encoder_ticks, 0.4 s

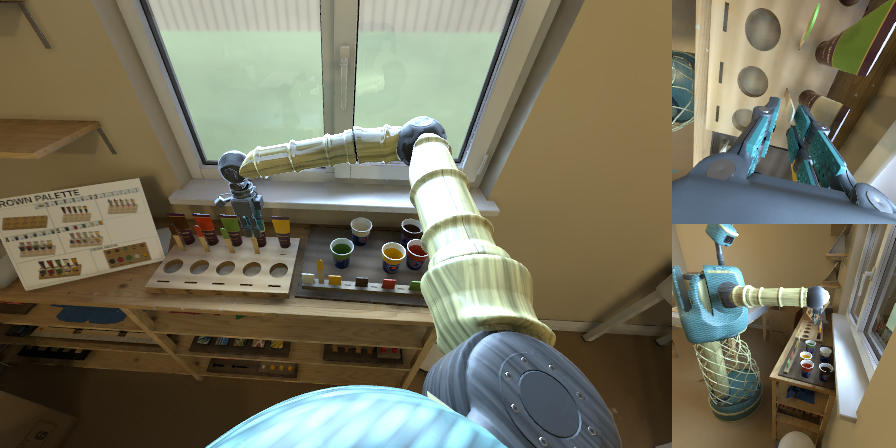R joints 98 44 75 99 94 80 3, 776 -202 156, 0 0 -100, 77 -63 0, 22. Torso joints 661. Base. Head -37 42. Camera 118 -51 736, 60 -44 -67, -60 -80 0
3158,2551,2901,3172,3116,2955,2080,22,661,0,0,2048,1631,2525

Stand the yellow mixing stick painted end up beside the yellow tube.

3206,2588,2907,3224,3144,2989,2090,22,661,0,0,2048,1632,2525
